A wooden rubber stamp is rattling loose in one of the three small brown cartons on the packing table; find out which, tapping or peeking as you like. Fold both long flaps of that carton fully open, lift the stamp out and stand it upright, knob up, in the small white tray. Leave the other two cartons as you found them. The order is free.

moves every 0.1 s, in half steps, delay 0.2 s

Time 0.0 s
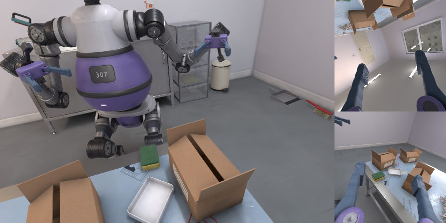C532 R405547385588518455453508412100e342599458 L540542409463516409592497462100e523579512

hold
L499500497
L498502495499502497496
L498504489497506492500
L495508479496508488495
L493512469494512483500
L487514461492518477494
L488518454490520475500
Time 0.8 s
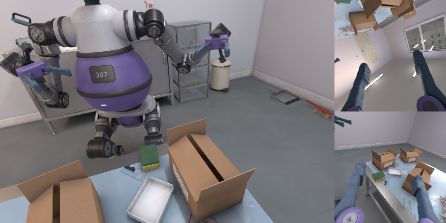C532 R405547385588518455453508412100e342599458 L539543406461517410591491459091e524580510

L487520450489522472495
L487520450489522472500
L487518450489520472494
L488518453489520472500
L488520453489522472494
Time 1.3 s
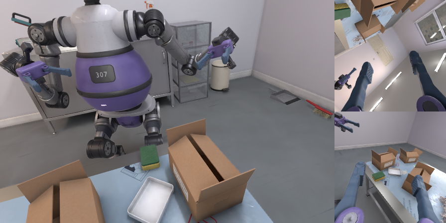C532 R405547385588518455453508412100e342599458 L536548392447520418574464443077e535579497

L487520452489522472500
L487518450489520472495
L489518451489520472500
L489520451489520472494
L489520451489520472500
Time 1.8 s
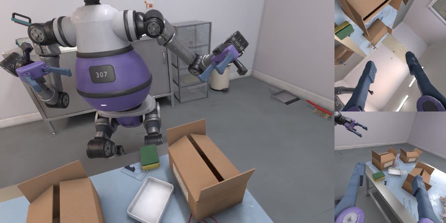C532 R405547385588518455453508412100e342599458 L532553380438527426551443436064e542577486

L488520453489520472494
L488520453489520472500
L489520451489522472495
L489520451489522472500
L489518451489520472494
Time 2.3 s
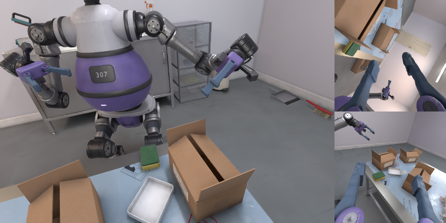C532 R405547385588518455453508412100e342599458 L529558366432537436521427435052e550571473

L489518451489520472500
L489520451489520472494
L488522453489520472500
L490524453487520472500
L491526456487520472500
